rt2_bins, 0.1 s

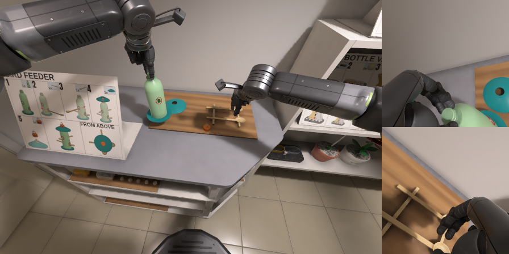R 602 -167 94, -1 -1 -100, 100 -9 0, 20, tips 15 28 124, 24 63 125, 6 64 124, -10 40 66, -21 39 59. L 611 156 250, 1 0 -100, -92 -40 -1, 17, tips 15 -29 124, 24 -61 126, 6 -62 125, -10 -43 56, -22 -42 51. Base. Camera 144 2 507, 66 2 -75, 3 -100 0

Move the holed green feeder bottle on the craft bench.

0 129 128 121 128 128 128 227 129 135 126 127 125 127 128 125 127 128 128 125 128 128 126 118 120 127 128 128 142 249 128 128 128 128 128 128 128 128 128 128 128 128 128 128 128 128 128 128
